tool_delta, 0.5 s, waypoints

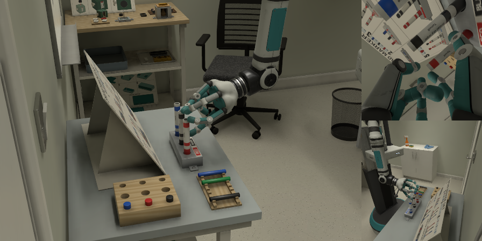R 5 555 1180, -88 28 -38, 38 -5 -92, 24, tips 0 -18 147, 82 -27 147, 12 17 147, -12 16 146, 20 6 93. Base. Camera 714, -1 44 90, 100 3 0

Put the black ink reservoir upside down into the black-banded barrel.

R505601472513564490499t500500500i503499499m500500500r500500500l500500500 B500500500
